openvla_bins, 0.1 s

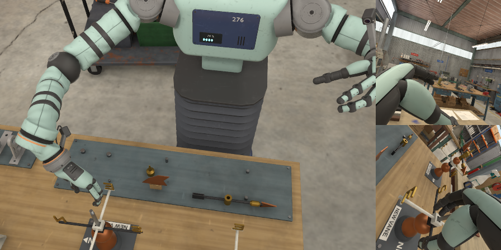R -257 178 898, -5 72 70, 88 36 -31, 51, tips 13 8 104, 21 71 106, 5 71 106. L 238 -58 591, -93 34 11, -7 -46 89, 81, tips 13 10 103, 18 -89 104, 3 -89 105. Base. Camera 997, 0 -61 -79

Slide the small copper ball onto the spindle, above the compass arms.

120 123 137 135 144 140 165 128 128 128 128 128 128 128 128 128 128 128 128 128 128 128 255 128 128 128 128 128 128 128 128 128 128 128 128
